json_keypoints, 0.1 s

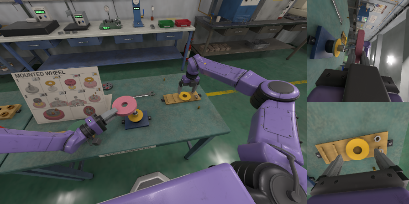R 578 -372 69, 0 -1 -100, -7 -100 1, 94. L 462 92 144, 51 -86 -1, 1 -1 100, 19. Base. Head -14 50. Camera 125 -19 585, 62 -16 -77, -25 -97 0
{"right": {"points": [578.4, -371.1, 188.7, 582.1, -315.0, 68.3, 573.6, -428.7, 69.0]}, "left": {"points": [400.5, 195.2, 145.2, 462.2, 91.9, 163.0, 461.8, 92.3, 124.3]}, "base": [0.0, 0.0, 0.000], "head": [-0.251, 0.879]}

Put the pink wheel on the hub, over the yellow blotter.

{"right": {"points": [578.0, -371.1, 188.9, 581.8, -314.9, 68.6, 573.3, -428.5, 69.3]}, "left": {"points": [391.3, 158.1, 139.4, 448.8, 52.8, 153.8, 448.7, 52.8, 124.8]}}
